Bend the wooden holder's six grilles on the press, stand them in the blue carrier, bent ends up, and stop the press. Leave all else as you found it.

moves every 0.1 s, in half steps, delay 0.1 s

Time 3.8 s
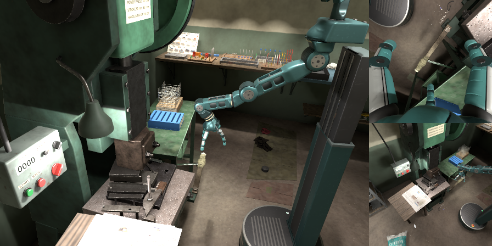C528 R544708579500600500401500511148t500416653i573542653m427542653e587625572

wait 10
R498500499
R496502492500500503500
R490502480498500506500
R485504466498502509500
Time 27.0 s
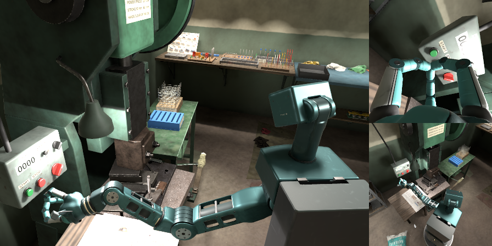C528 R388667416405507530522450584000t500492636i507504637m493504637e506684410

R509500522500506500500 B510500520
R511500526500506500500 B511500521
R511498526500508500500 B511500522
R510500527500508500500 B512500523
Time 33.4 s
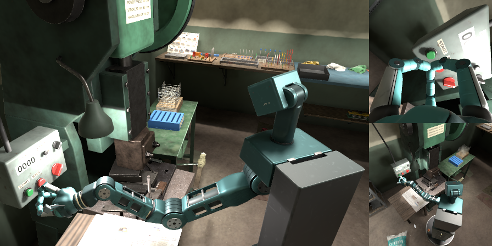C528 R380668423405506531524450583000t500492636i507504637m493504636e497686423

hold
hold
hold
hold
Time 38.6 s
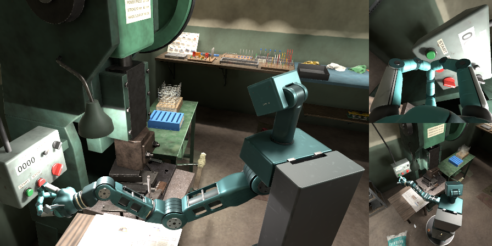C528 R380668423405506531524450583000t500492636i507504637m494504637e497686423

R509500502506496502500
R521500506515490504500t500500499i499499498m500500498
R544502511526482509500t500496500i504502499m495503499
R565500513535476514500t500493501i508505500m491505500
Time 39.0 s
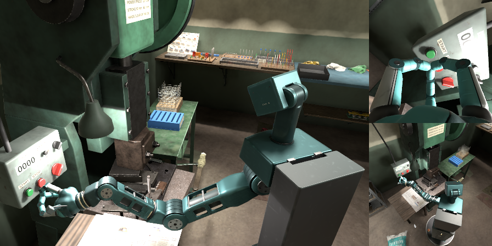C528 R382668423404504528522446581000t500492636i507504637m493504637e498689424

R582502517544472515500
R594502515547468517500
R602502514548466519500t500498500
R608502513550466520500m501500500
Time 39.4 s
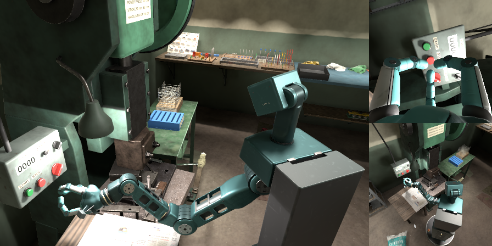C528 R398668426401488507514426565016t500485637i515508637m485509636e509703430

R615504513550468520500i499500500
R618504513550468520500
R622502511552468521500
R624504508552468521500
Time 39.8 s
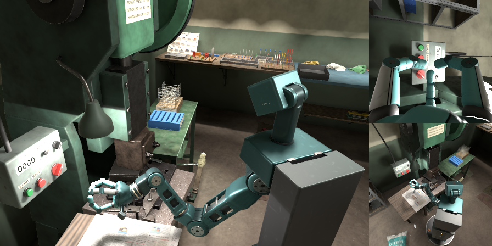C528 R423668427406477476513408537017t500484637i515508637m486508636e523714438

R625506506552470521500
R625506506552472521500
R619506504550472520500
R609506501547474517500
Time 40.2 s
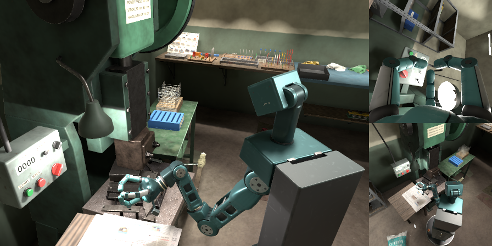C528 R451669428418479447523403503016t500484637i514508637m486508636e535720443

R582506501535482514500
R553506499521488508500
R526502499512492504500
hold
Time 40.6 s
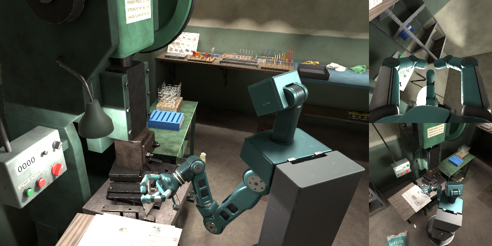C528 R468671428427487433532407483016t500484637i514508637m486508636e541721447

R499500502500500500500
hold
R500500500
hold
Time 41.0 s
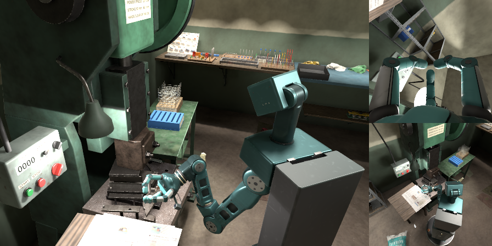C528 R470671428428488431534408481016t500484637i514508637m486508636e541721448

B504500493
B511500480
R499500504 B519499464
B526499451
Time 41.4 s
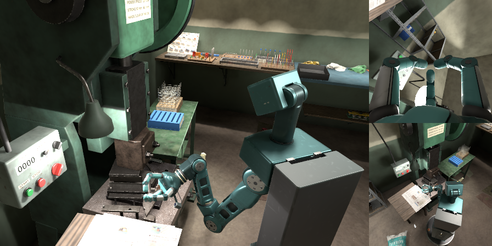C528 R470671431427489433533408479016t500484637i514508637m486508636e541721450

B531498442
R502500504 B535498435
B538498430
B539498430
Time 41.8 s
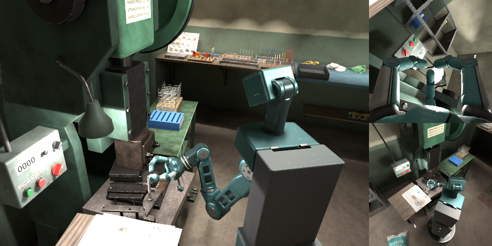C528 R472671463416488447529408474016t500484637i514508637m486508636e545721469

B537498431
B533498437
B528498447
B521499460
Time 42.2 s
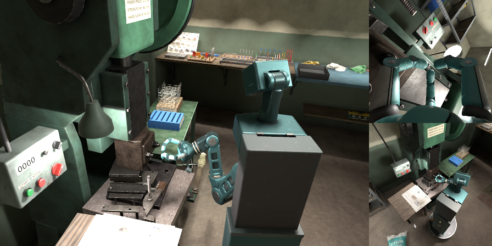C528 R482671500407488465523408469016t500484637i514508637m486508636e554721489

B514499475
R496500495 B506499490
B503500499
B505500501
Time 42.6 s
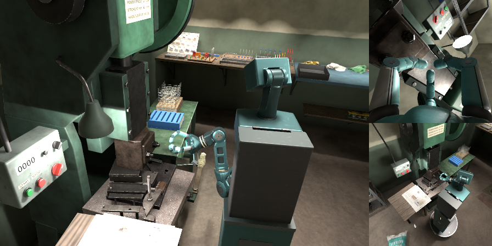C528 R488671514404488473521408467016t500484637i514508637m486508636e559721498

B510500500
B514500500
B519500500
B524500500
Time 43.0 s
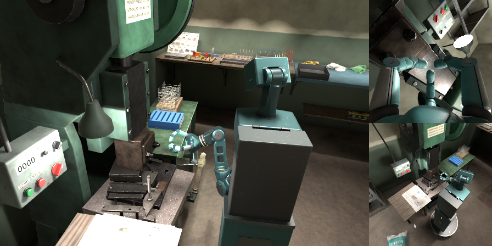C528 R488671516404488473521408467016t500484637i514508637m486508636e560721501

B528500501
B531500501
B535500501
B539500501
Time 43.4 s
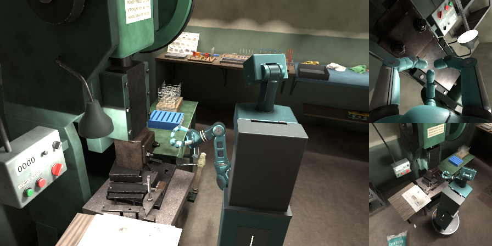C528 R489671528404488473521408467016t500484637i514508637m486508636e561721513

B543500501
B546500501
B550500501
B553500501
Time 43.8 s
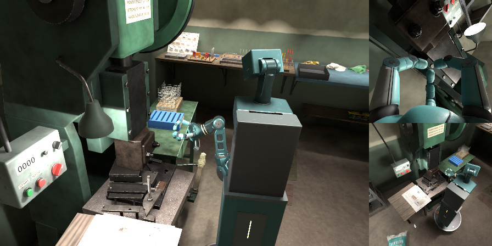C528 R491671546405488473521408467016t500484637i514508637m486508636e563721531

B556500500
B559500500
B561500500
B564500501
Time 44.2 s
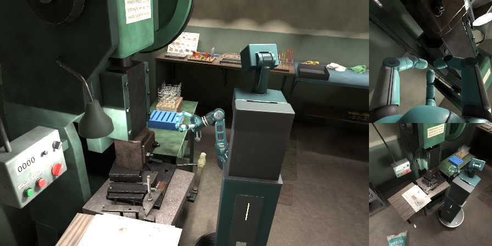C528 R494671570405488473521408467016t500484637i514508637m486508636e566721555

B566500501
B568500501
B570500500
B572500500
